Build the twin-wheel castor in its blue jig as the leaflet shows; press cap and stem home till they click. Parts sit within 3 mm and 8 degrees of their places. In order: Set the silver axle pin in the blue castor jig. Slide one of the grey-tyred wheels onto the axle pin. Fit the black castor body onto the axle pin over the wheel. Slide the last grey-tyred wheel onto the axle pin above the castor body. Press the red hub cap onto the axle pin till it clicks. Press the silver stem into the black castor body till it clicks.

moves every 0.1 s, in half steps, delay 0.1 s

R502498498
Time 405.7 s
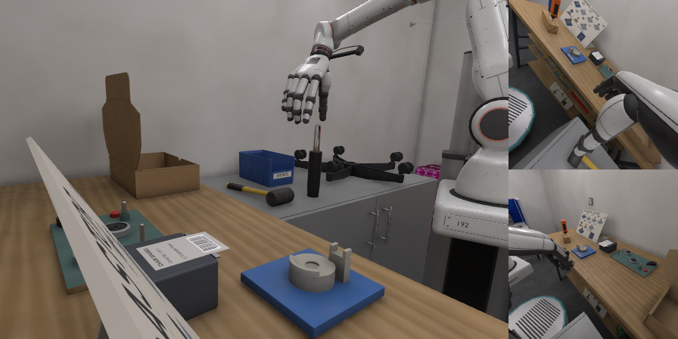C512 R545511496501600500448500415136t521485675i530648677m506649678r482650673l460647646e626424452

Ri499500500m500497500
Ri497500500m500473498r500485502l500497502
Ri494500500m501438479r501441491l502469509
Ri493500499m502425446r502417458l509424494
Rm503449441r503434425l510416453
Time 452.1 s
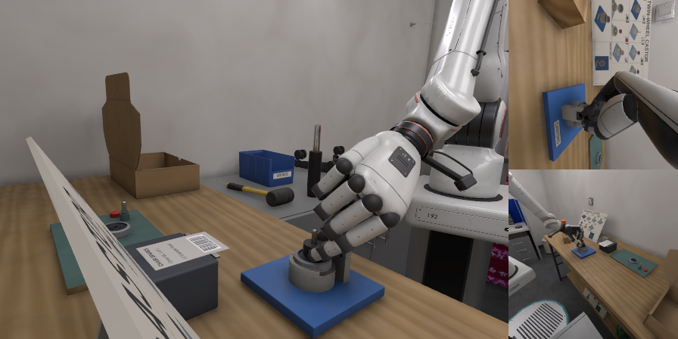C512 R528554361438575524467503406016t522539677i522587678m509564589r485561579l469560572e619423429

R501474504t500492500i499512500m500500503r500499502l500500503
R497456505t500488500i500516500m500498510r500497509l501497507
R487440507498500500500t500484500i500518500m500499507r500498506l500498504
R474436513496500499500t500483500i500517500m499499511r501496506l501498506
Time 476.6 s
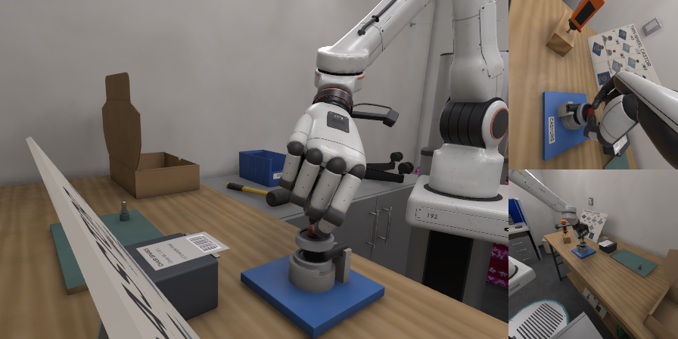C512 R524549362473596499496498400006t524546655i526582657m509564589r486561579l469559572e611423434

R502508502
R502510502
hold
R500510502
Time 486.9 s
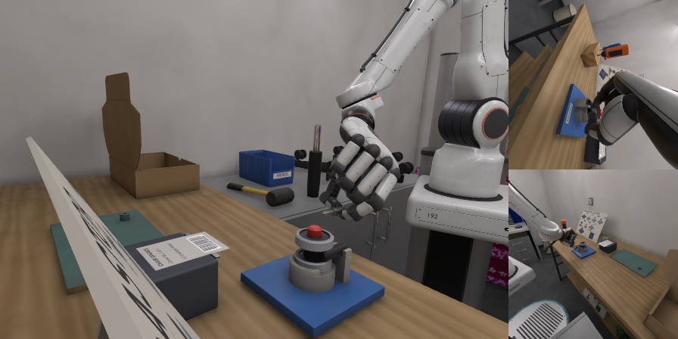C512 R539549378443576468540491409000t524551654i526577656m509564589r485561579l469559572e623420444

R539540470505464517500
R520538480502476510500
R508532488501486504500
R499518494
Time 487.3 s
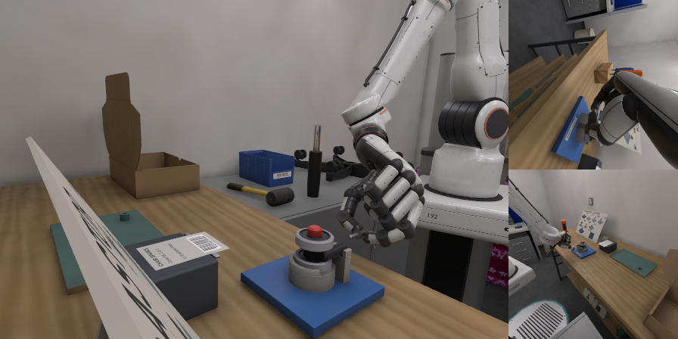C512 R546556372443570458560500420000t524551654i526577656m509564589r485561579l469559572e616421441

hold
R500500500
hold
R500500500
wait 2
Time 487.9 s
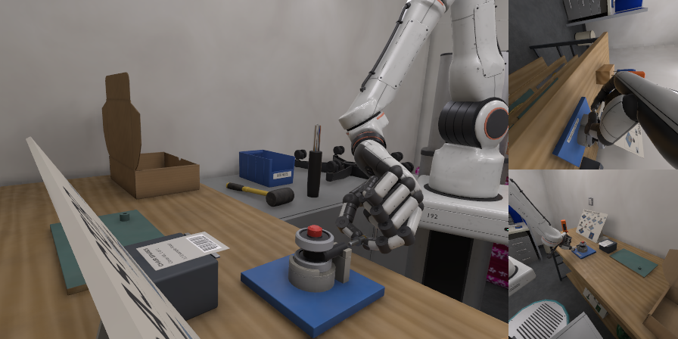C512 R546558371444570457561500421000t524551654i526577656m509564589r485561579l469559572e613422440

hold
R500500502
Rt502507498i502492496
hold
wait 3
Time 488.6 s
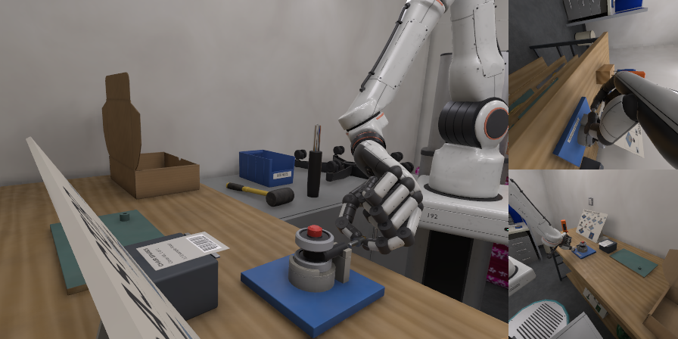C512 R546558371444570457561500421000t525551654i527577656m509564589r485561579l469559572e612422440

hold
R500500500
R497500496500498500500
R495498495
R493498493498498500500
R493496493498498502500
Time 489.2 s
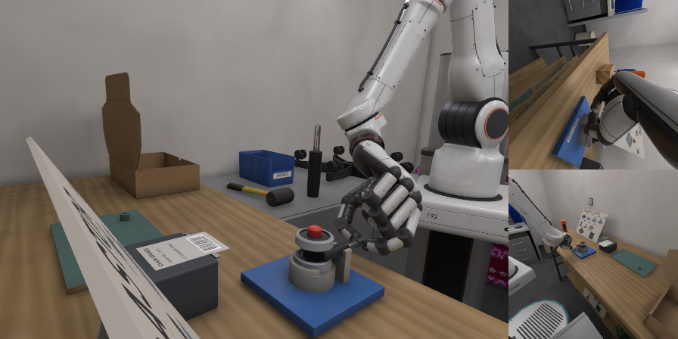C512 R545558371444570456562500421000t525551654i527577656m509564589r485561579l469559572e612423439

R491498494
R493498493
R493500493
R493498493
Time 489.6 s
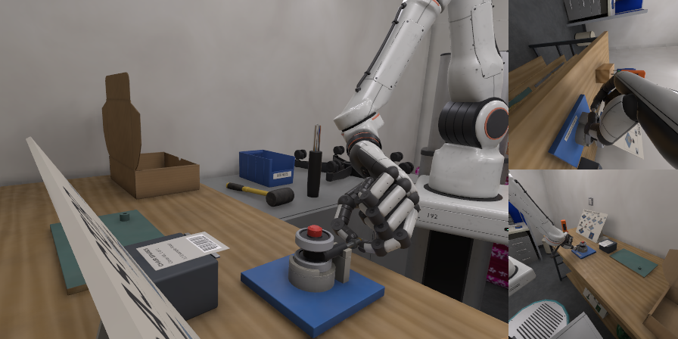C512 R543558369444570455562500422000t525551654i527577656m509564589r485561579l469559572e610423439

R491498494
R491498496
R493498495
R493498493
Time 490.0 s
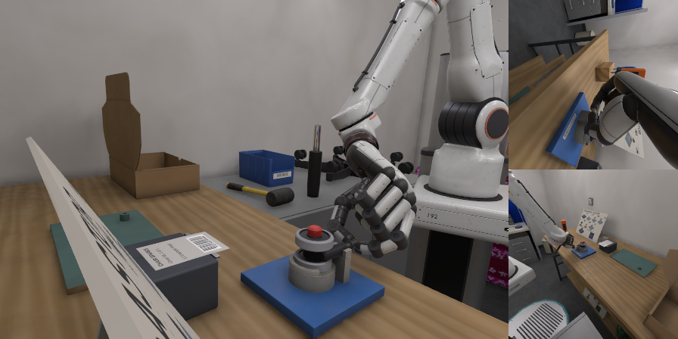C512 R541558367444570455562500422000t525551654i527577656m509564589r485561579l469559572e609424438

R491500494
R491500494
R493498493
R495498495
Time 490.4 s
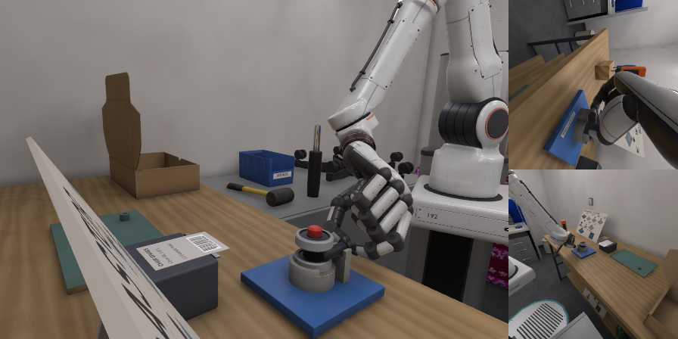C512 R539558366444570455562500422000t525551654i527577656m509564589r485561579l469559572e607424437

R495498495
R495498497
hold
hold
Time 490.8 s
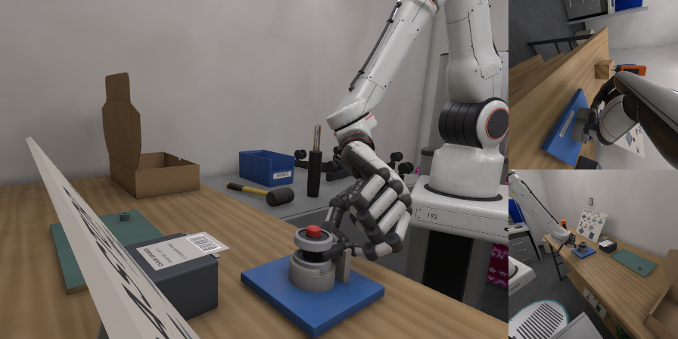C512 R538558365444570455562500422000t525551654i527577656m509564589r485561579l469559572e606424437

Rt501504499i500496498
R500500500t499500500i500499500
R500500502t500499500i500501500
R502500502t500498500i500501500
R503496504t500498500i500502500
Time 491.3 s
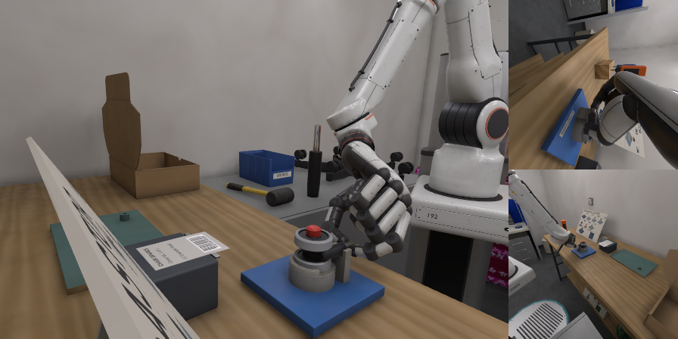C512 R538558365444570455562500422000t525550654i527578657m509564589r485561579l469559572e606424437

R505492505t500497500i500503500
R512482508t500492500i499511499m500498506r500498505l501498504
R516470511t499487502i498515500m500499508l500498504
R517452513t498486503i497517500m499500508r501496506l501497508
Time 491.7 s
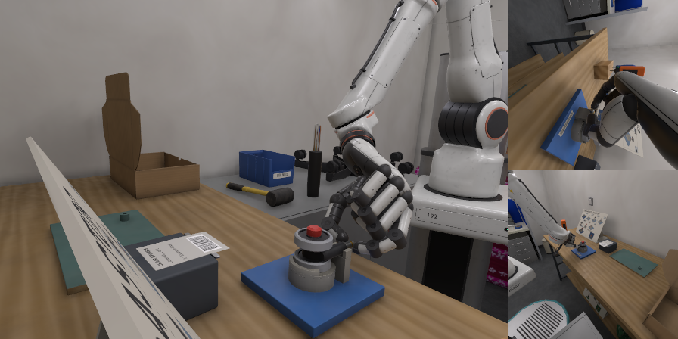C512 R540556366444570455562500422007t525545654i526584657m509563591r485560581l469559573e609423438

R514434511t499491502i498510500m499500508r500498507l500499505
R512420510t499497499m500499507r500499506l501500504
R510414508t500500498m500499505r500501505l501500502
R507422507t500501498r500500503l501500502
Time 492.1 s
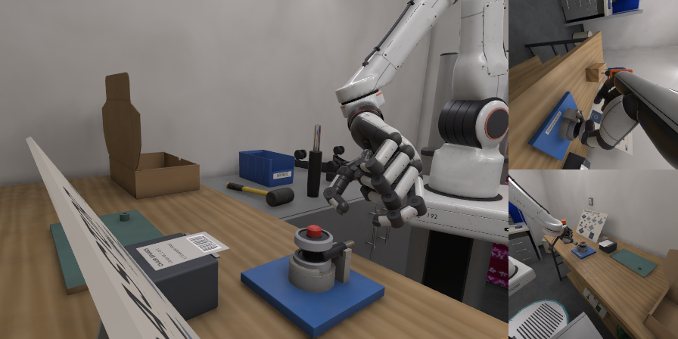C512 R543543369444569455562500422028t524532656i524600656m509562603r486557590l469556581e624420443

R505434505m500500501r500500503l500500502
R502458502m500500501l500500502
R502476500
Rl501499501
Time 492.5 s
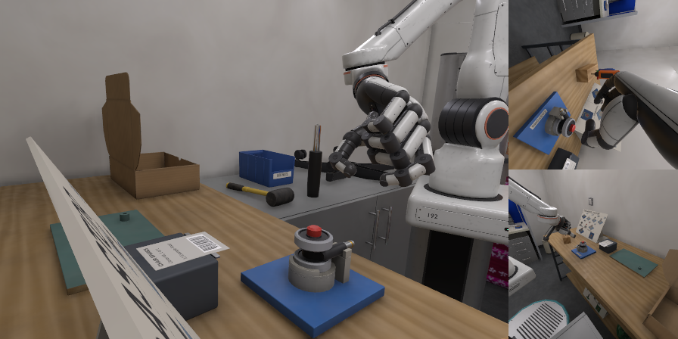C512 R544529370444570455562500422027t524533655i524600656m509562605r486557594l469556583e636420447

R500498500
hold
hold
hold
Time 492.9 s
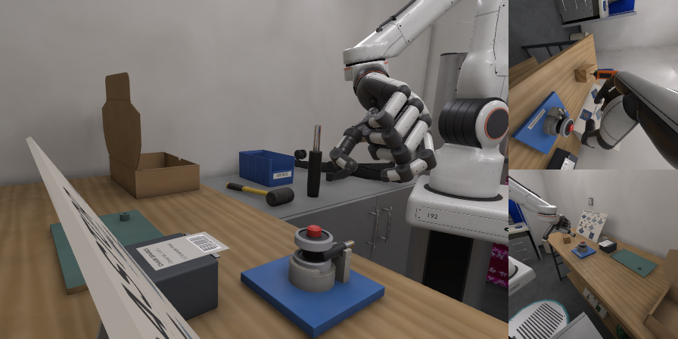C512 R544528370444570455562500422027t523533655i524600656m509562605r486557594l470555584e637420447

hold
hold
hold
hold
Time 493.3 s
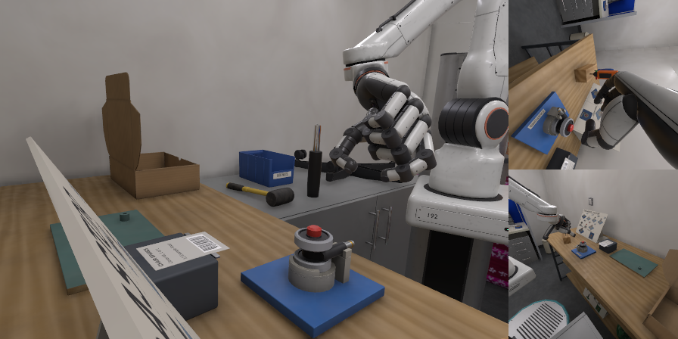C512 R544528370444570455562500422027t523533655i524600656m509562605r486557594l470555584e637420447

hold
hold
hold
hold
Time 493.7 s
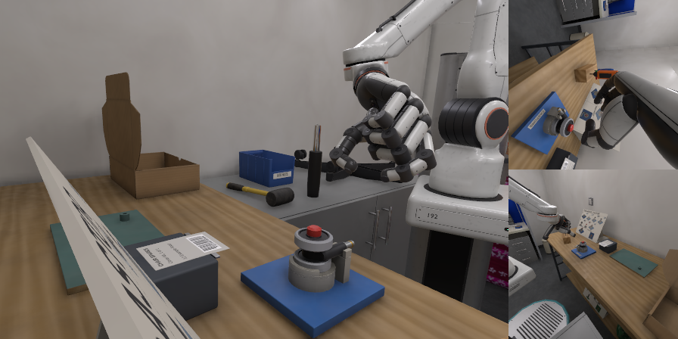C512 R544528370444570455562500422027t523533655i524600656m509562605r486557594l470555584e637420447

done
